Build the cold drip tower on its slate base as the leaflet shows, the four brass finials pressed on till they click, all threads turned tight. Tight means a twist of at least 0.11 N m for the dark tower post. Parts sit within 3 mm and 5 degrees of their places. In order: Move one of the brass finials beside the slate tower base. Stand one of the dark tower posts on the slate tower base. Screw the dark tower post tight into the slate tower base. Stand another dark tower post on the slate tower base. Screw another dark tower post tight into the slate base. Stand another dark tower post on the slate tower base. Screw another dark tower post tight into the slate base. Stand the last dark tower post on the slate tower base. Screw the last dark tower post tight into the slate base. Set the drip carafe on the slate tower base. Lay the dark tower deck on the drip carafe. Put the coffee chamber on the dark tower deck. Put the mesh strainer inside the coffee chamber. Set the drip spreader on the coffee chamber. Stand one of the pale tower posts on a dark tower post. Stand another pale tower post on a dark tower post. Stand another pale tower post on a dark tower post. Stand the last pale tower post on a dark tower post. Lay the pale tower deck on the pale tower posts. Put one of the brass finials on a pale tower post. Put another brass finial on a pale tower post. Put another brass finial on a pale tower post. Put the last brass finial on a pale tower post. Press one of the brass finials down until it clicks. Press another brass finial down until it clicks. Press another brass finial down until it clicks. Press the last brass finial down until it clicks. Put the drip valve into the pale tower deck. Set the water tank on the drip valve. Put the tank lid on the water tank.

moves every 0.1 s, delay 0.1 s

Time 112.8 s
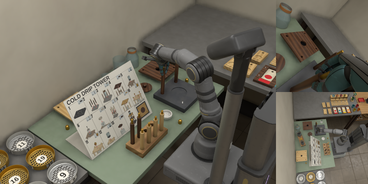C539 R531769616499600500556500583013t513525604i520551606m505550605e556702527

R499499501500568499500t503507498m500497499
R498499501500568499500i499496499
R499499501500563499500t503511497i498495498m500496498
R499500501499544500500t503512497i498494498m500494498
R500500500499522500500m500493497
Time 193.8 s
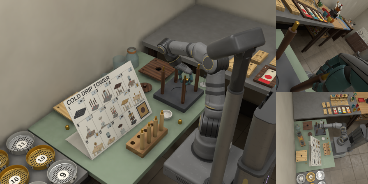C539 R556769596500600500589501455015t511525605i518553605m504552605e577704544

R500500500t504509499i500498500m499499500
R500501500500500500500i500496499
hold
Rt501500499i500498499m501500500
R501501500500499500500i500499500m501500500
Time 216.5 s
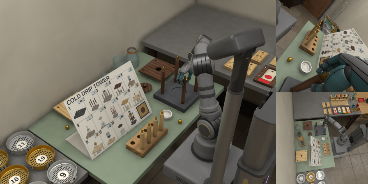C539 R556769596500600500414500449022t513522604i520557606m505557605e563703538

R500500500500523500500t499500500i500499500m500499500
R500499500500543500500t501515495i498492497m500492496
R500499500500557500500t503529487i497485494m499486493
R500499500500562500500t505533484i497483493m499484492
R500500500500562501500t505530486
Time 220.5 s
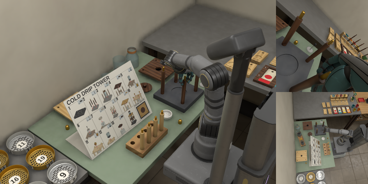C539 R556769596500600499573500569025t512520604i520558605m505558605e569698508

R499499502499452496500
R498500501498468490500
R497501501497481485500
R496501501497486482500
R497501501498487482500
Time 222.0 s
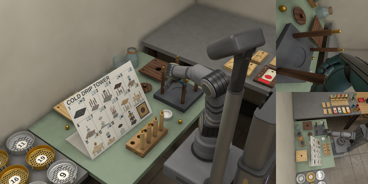C539 R555770596559579514477500597026t512520604i520558605m505559605e569699501

R498502499505487484500
R499502499504491488500
hold
R500500500501499498500
hold
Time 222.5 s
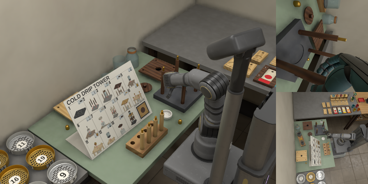C539 R555770595571564529462500592026t512520604i520558605m505559605e568699499

hold
R500500501t500501500i500499500
R500500502t500507500i500494500m500494500
R500500502500501500500t500506500
R500500502500502500500t501508498i499497499m500497499
R500500501t502517494i498492497m500493497
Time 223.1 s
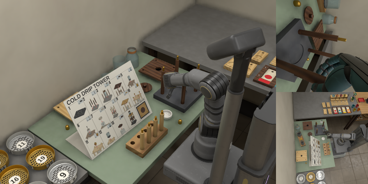C539 R555770596571564529462500592018t512524604i520555605m505555605e568699499

R500500501500503500500t503527488i498487495m500488494
R499499501500509500500t503527487i498486495m500487494
R499499503500516500500t503527488i498485495m499486494
R498500504500521500500
R498500504500523500500
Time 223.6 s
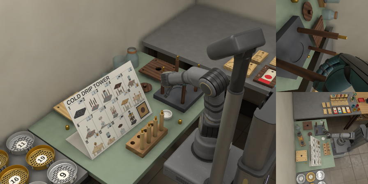C539 R555770596573564522471500596013t513528603i520553604m505553604e568698505

R499499503500524500500t505528486
R500499503500524500500
R500499503500524499500
R500499503500524499500
R500499503500524499500
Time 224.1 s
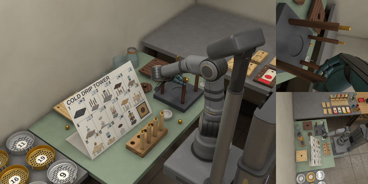C539 R555770596576565495506500600013t511527604i520552604m504552604e571699528

R500499503500523499500e501516541
R501499503499523499500
R501499503499524499500
R502499503499524500500e491514523
R503499502500523500500t507529485i498490496e488511516
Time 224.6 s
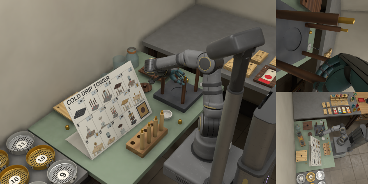C539 R555770597570564469540500591012t511527604i520550604m504553604e572705546

R503499501500516499500
Rt505528487
hold
hold
Rt504521491i499493497m500489495
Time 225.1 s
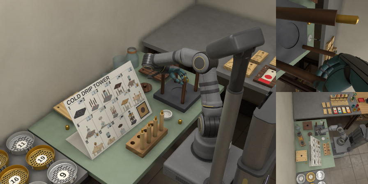C539 R554770597562564455559500581011t512528603i519550604m504554604e568709551

Rt501508498i500498500m500496499
Rt500499500i500501500m500501500
Rt500499500i500502500m500501500
Rt500499500i499502500m500502500
Rt500499499i500502500m500502500
Rt500498499i500503500m500503500
Rt499498499m500501500
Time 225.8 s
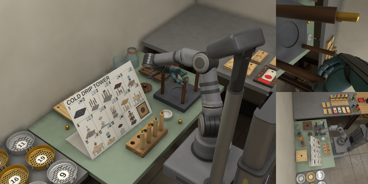C539 R555770597562564455559500581018t512524604i519553604m504556605e568709551

Rt499498500
R500499500i499500500m500499500
R500498500t500498501i500500501m500500501
R500493500t501498501i500502501m501501501
R500487500e497495491
R500475501i501502501m501501500e496491485
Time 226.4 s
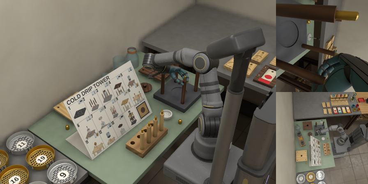C539 R555770597562564455559500581023t512521604i519556605m504557605e569708550

R499464500
R499454500500497500500i500501500
R499449500500493501500i500501500
R499444499500487500500
R500442499500482500500
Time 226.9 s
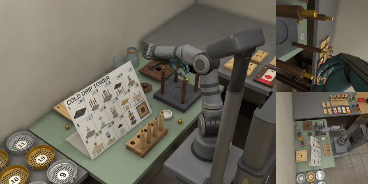C539 R555754597563564457556500583025t513520604i520558605m505558605e568704542

R499448498500479499500
R499460498500478500500
R499478498500478500500
R500494499500479500500
R500508499500478500500
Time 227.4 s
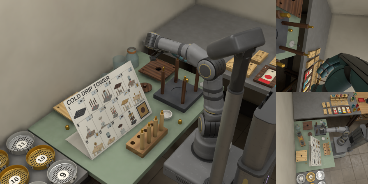C539 R555734597573564478529500596025t513520604i520559606m505558605e570698526

R500518499500478500500
R500524498500478500500
R500528498500479500500
R500529498500480501500
R500528498500482501500e500504469
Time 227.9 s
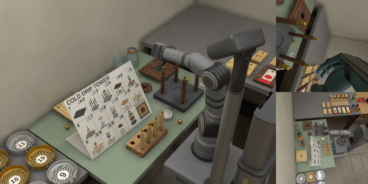C539 R555741597577564503496500600025t513520604i520559606m505558605e571697509

R500522499500486501500
R500515500500490501500
hold
R500503501
hold
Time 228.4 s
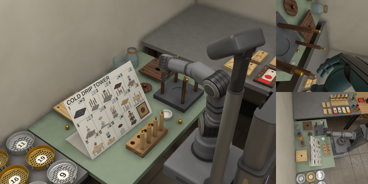C539 R555750596574564518476500597025t513520604i520559606m505558605e571699500

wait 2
R499498501
R499493501e500494500
R500486500e500486500
R500478500e500478500
R500472501e501475499
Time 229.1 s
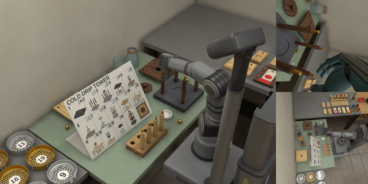C539 R555748596574564519476500597025t513520604i520559606m505558605e571697500

R500470501e501475499
R500472501e500475499
R500473501e500475499
R500475501e500475500
R500475501e500475500
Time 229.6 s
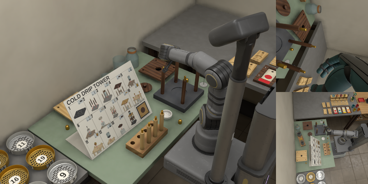C539 R555735596574565519476500597025t513520604i520559606m505558605e571686499

R500475500e500475500
R499475501e500474500
R499475501e500474501
R500476501e500474501
R500475501e500474500
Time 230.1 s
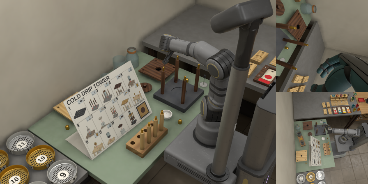C539 R555724596574565519476500597025t513520604i520559606m505558605e571675500

R500477501e500474500
R500482501e499476502
hold
hold
hold
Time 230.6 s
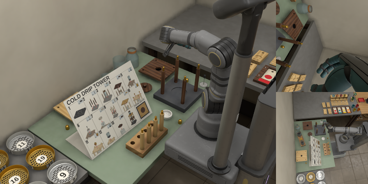C539 R555715596574565518476500597025t513520604i520559606m505558605e571664500

hold
hold
hold
B501497500
B505489500
B511476501
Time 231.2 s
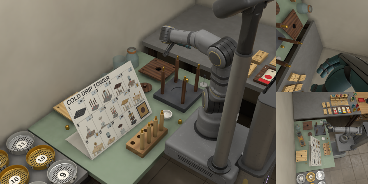C539 R555715596574564519476500597025t513520604i520559606m505558605e571664500

B517462501
B522451501
B525444501
B526441502
B525442502
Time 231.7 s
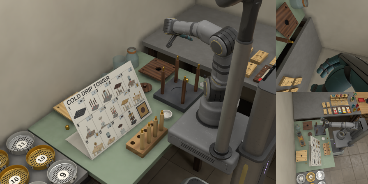C539 R560715617574565519476500597025t513520604i520559606m505558605e576664521

B523448501
B520457501
B515468501
B508481500
hold
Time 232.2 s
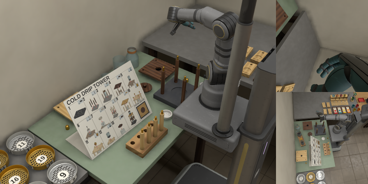C539 R566716643574565519475500597025t513520604i520559606m505558605e583664546

hold
hold
hold
hold
hold
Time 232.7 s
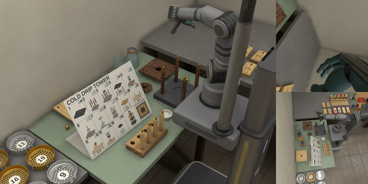C539 R567715644574564519475500597025t513520604i520559606m505558605e583664548

hold
R500496501t500494500i500506500m500506500
R500490501t500488500i500511500m500512500
R500481501t500484500i500516500m500516500
R500476501t500482500i500518500m500518500
R500477501t500483500i500516500m500516500
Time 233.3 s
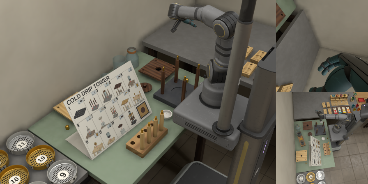C539 R567712644574564519475500597045t512511604i520568606m505568605e583664547

R500482501
hold
hold
R500499501
hold
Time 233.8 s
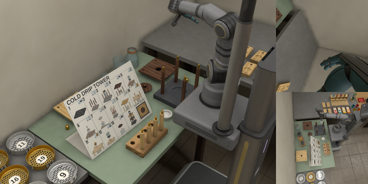C539 R567705644574565519475500597078t512494604i520584606m505584605e584664546

hold
R499500501
R496501504499499502500
R491502508498498505500
R485505515497497508500
R478507521496497512500
R471510528494496515500
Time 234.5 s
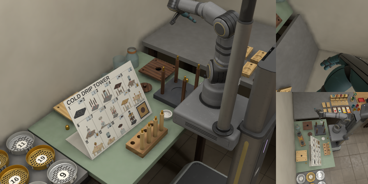C539 R563707647569569519473501596078t512494604i520584606m505584605e584664549

R464513533493496518500
R459518538492496521500
R454522542492497522500
R451527546491497523500e489509559
R448534548491498522500e483515561
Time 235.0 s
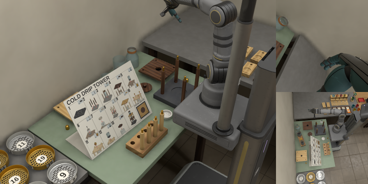C539 R545714662545588513468503595078t512494604i520584606m505584605e583663568

R447541549492499521500e476522559
R446547548493501519500e472529558
R447553546494502517500e468536553
R447558541495502515500e465541547
R449561536497501513500e464546540
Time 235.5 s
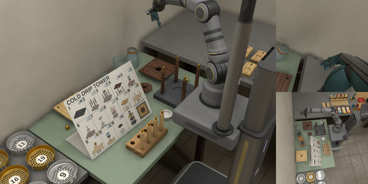C539 R521734683518598500467506594078t512494604i520584606m505584605e573673595

R451562529499500511500e465548532
R454561522500500508500e466549525
R457558516501500506500e468548518
R461554510501499505500e471546513
R466548505502498504500e477541507
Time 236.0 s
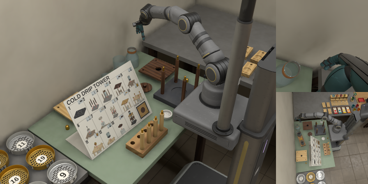C539 R500760694505600497468504594078t512494604i520584606m505584605e557694609

R471541501502498504500e481535504
R477532499502498503500e485528501
R483523499
R489514499501498501500
hold
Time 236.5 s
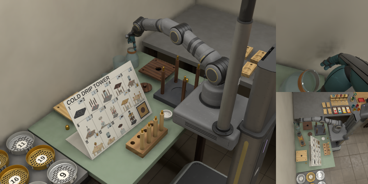C539 R489776694500600499465501594078t512494604i520584606m505584605e549710611

hold
hold
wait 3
R501499499
hold
hold
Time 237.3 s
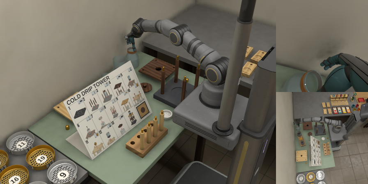C539 R488777694500600500464500593078t512494604i520584606m505584605e548711611

hold
R500494500
R500488500
R500482500
R499482500501501500500
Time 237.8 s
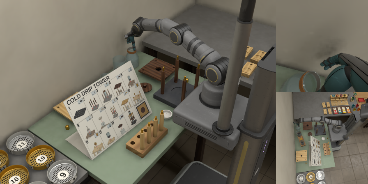C539 R488775694500600500464500593078t512494604i520584606m505584605e548710611

R499489500
R498499500
R499504500
hold
hold
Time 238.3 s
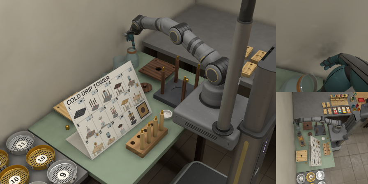C539 R488772694500600501465500594078t512494604i520584606m505584605e548709611

hold
R501505500
R502512501
R503521501499500500500
R503527502
R502526501
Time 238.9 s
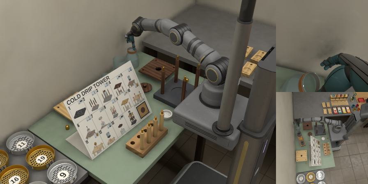C539 R488776694500600500465500594078t512494604i520584606m505584605e548711611

R501520501500499500500
R500511500
hold
hold
hold
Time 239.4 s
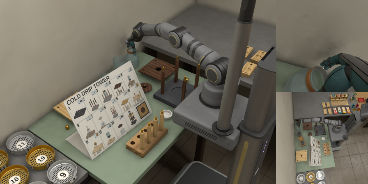C539 R488784694500600500464500593078t512494604i520584606m505584605e548715612

Rt500504500i500499500m500498500
Rt500509500i500493500m500492500
Rt500512500i500490500m500488500
Rt500512500i500490499m500488500
Rt500505500i500491499m500490500
Rt500506500i500497500m500495500
Rt500501500m500499500
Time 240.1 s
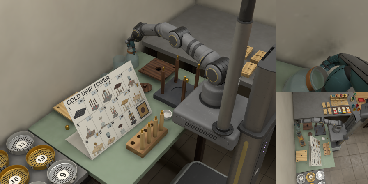C539 R488784694500600500464500593052t513507605i520572605m505571606e548715612

Rt500506500i500498500m500498499
Rt501513499i499494500m500494499
Rt501520497i499490499m500490498
R500499500t501520497
R500493500t501521497i499489499m500488498
R501484500500501500500t501518497i500491499m500489498
R503469497500504500500t501515497i500492499m500491498
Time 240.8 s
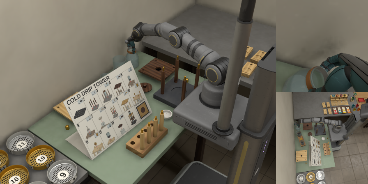C539 R488783694500600500464500593045t513511605i520569605m505569605e548715612

R506455494500508500500t500512499i500494500m500493499
R510443488500514500500t500509499i499496500m500495499
R514438485500519500500t500507500i499497500m500496500
R516436482500522500500t500506500i499498500
R516435481500523500500m500496499
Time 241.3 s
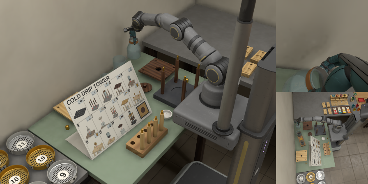C539 R492762690500600500481500598046t513510605i520569606m505569606e548701606

R517436480500523500500t500511499i500496500m500494499
R518438479500523500500t501515498i500494499m500492498
R521445476500524499500t501517497i500493499
R524451472500524499500t501516497
R529461467500524499500t500513499i499494500m500493499
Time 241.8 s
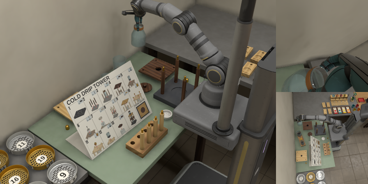C539 R500736681499600500516500599045t513511605i521569605m505569605e549687595

R533468462500524500500t500509499i499496500m500495499
R537478457499524500500t500507499i499497500m500496499
R540486454499523499500t500506499
R542493451499523499500t500507499
R544497449499523499500t500510499m500495499
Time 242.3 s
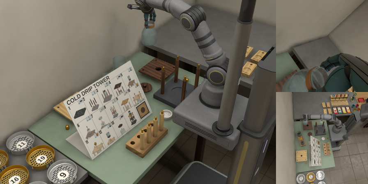C539 R515725663499600500550500587046t513510604i520569605m505569605e556674582

R544499448499523499500t501511499i500496500m500494499
R544500448499523499500t501512499
R544500449500523499500t501511499
R544501449500523499500t500510499
R544506450499523499500
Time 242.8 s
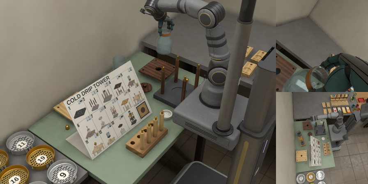C539 R534725640499600501576500565046t513510604i521569606m505569605e572665570

R542513451499522499500
R537527457499520499500t500509499m500495499
R530540464499516499500
R521553475499512499500
R512560485
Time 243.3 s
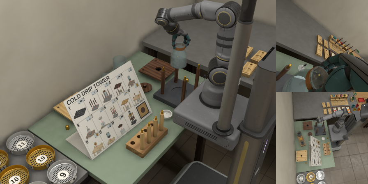C539 R551735621499600501592500540046t513510604i521569606m505569605e588662566

R506564494
R502565499500501500500
R501562501
R500557501
R500543500
